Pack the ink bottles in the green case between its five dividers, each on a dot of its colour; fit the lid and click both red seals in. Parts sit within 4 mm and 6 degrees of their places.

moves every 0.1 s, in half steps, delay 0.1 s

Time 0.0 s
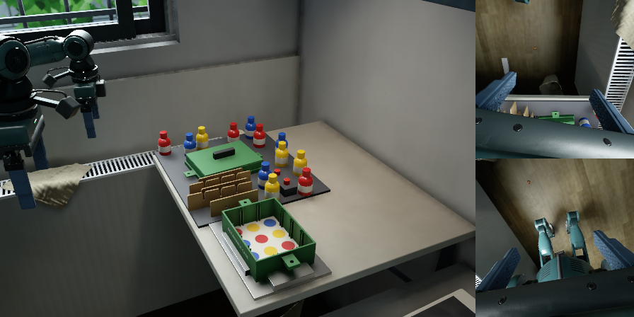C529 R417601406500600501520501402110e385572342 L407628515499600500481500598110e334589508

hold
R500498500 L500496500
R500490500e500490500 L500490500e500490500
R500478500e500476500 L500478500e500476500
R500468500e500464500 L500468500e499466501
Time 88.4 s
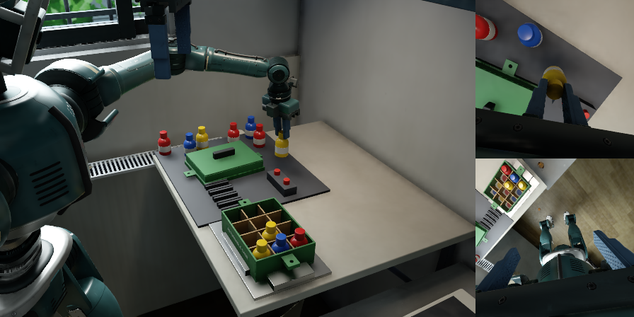C529 R479550409500600501486501401110e428522360 L536652550510599510566501425022e456587546

L490470404
L488480400
L488488397
L490492393
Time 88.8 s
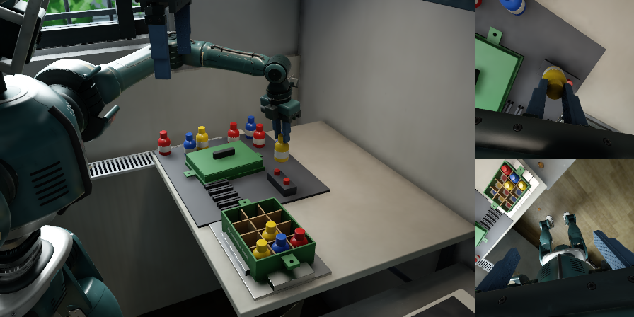C529 R479550409500600501486501401110e428521360 L534647525510599510566501425022e457584545

L490496393
L490500393e531486475
L488502394e537484469
L488500397e537486466
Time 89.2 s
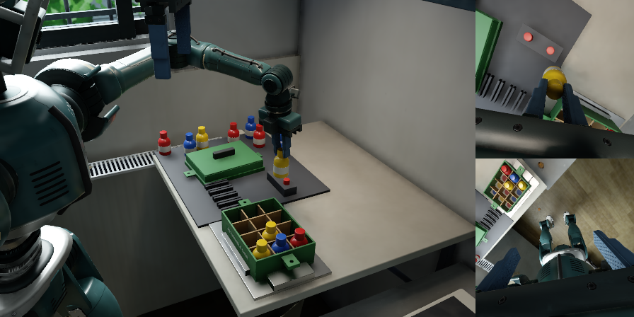C529 R479550409500600501487501401110e428521359 L532647505510599510566501425022e463581540

L488502400e535488464
L488502400
L490504401
L492508408
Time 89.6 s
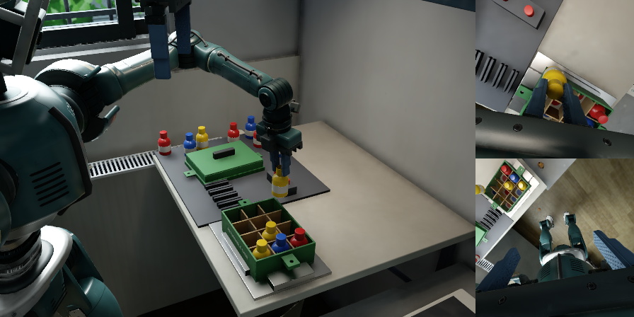C529 R479550409500600501487501401110e428522360 L529647480510599510566501425022e472580531

L493514431
L495516455
L496510478
hold
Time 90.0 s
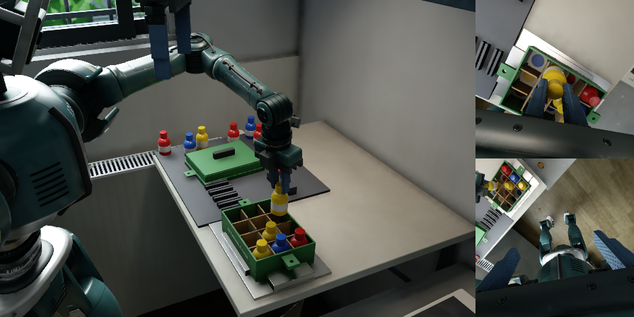C529 R479550409500600501487501401110e428522360 L528650472510599510566501425022e477580525

hold
hold
L501506501
L501514501
L500520500e504502496
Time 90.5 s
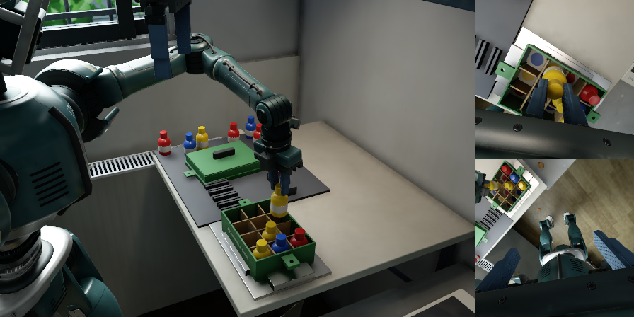C529 R479550409500600501486501401110e428522360 L528651472510599510566501425022e477581525

L500526500e504504496
L500534500e505510494
L500540500
L500542500
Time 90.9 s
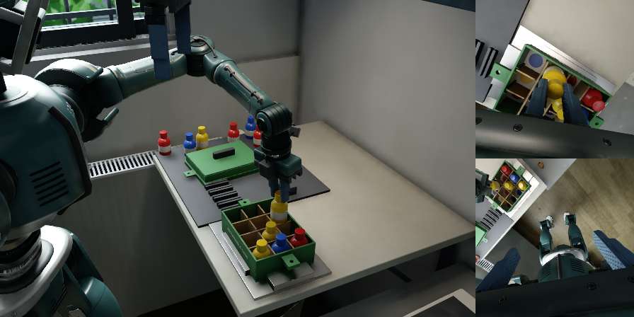C529 R479550409500600501486501401110e428522360 L528659472510599510566501425022e478583523

L500542500
L500534500
L500522500
L500510500
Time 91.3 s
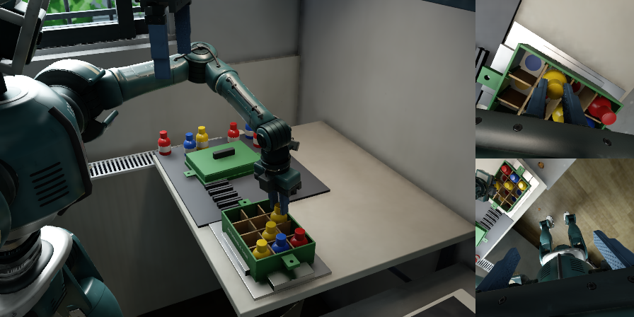C529 R479550409500600501486501401110e428522360 L528666472510599510566501425022e479587523

hold
hold
hold
L500502500500500500513
hold
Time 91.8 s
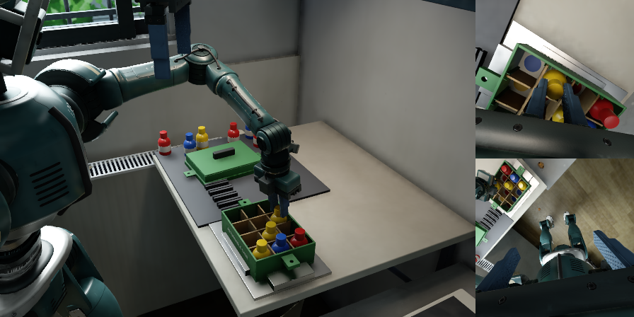C529 R479550409500600501486501401110e428522360 L528666472510599510566501425028e479587523

hold
hold
L500488500
L500468500
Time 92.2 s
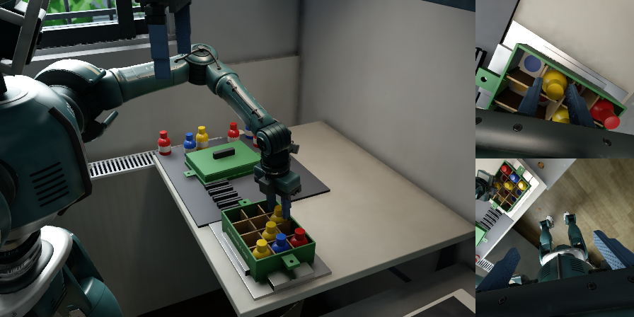C529 R479550409500600501486501401110e428522360 L528665472510599510566501425035e479586523

L502456521
L505460559501500499500
L508472589e461486548
L512482600503500497500
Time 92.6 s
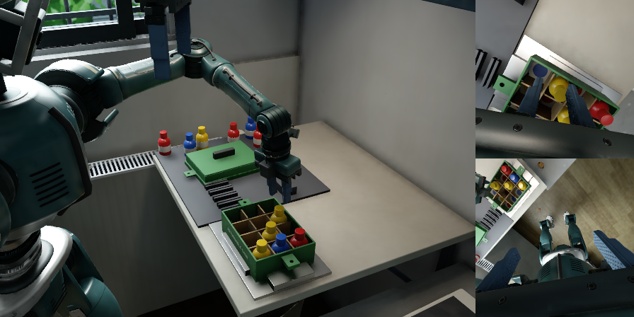C529 R479550409500600501486501401110e428522360 L529658483511599510566501425035e473583530

L512490600
L509494603504500498500
L510496604503500497500
L512498606503500497500e460506534
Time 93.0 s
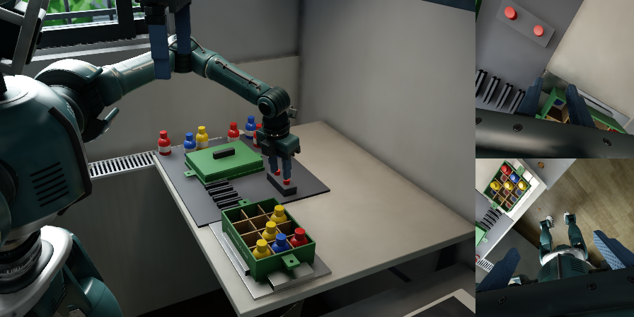C529 R479550409500600501486501401110e428522360 L531656505513598512566501425035e464585540

L512498606504500496500e462502530
L512498606e466506526
L510500604503500497500e474508520
L510502604503500497500
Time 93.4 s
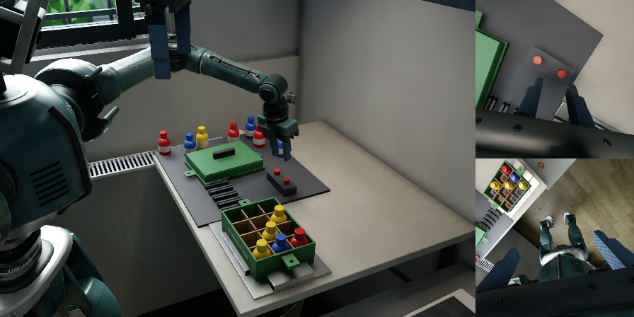C529 R479550409500600501486501401110e428521359 L534656529515598514566501425035e456586546

L510500604504500496500
L510500604
L510502601503500497500
L510504599506500497500
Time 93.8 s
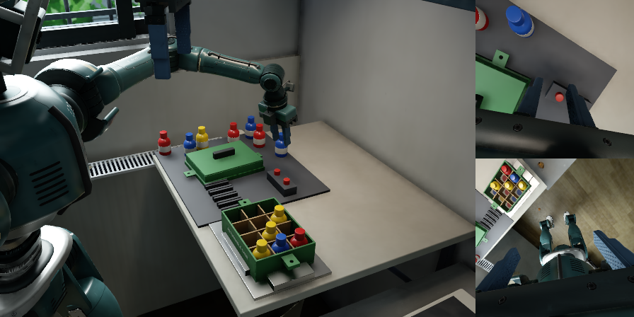C529 R479550409500600501486501401110e428521359 L536656552517597516566501425035e453588548

L511504597
L511504594503500497500e517504491
L509508582503500497500e516500488
L506510562503500497500
